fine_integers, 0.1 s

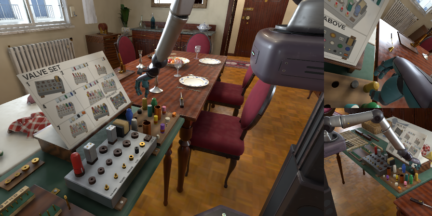R 642 -269 128, 0 1 -100, 94 -34 -1, 34, tips 15 22 124, 24 72 126, 6 71 125, -10 41 66, -21 39 59. Base. Camera 183 541 558, 34 -81 -49, -92 -40 2
64156,-26912,12789,-25596,-18062,-4,3443,1482,2219,12445,2405,7174,12563,643,7149,12509,-960,4057,6580,-2131,3929,5926,0,0,0

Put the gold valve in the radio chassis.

64326,-29345,11486,-25737,-17993,-45,3406,1486,2208,12450,2409,7193,12573,659,7213,12456,-962,4059,6595,-2107,3911,5869,-1,2,0
